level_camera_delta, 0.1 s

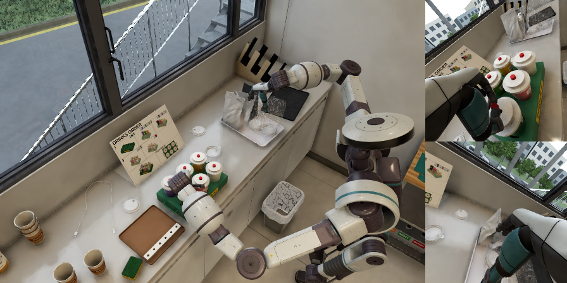R 277 1239 1543, 0 100 0, -57 0 82, 116, tips 21 -10 153, 30 126 155, 6 126 155. L -116 1403 1058, 0 100 6, 10 6 -99, 4, tips 24 -39 133, 27 -72 136, 9 -55 81. Base. Camera 1579, 1 71 71, 100 -1 0

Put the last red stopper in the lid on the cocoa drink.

R500500500t500500500i500500500m500500500 L500511500500500500496t501497499i500503499m500500499 B500500500
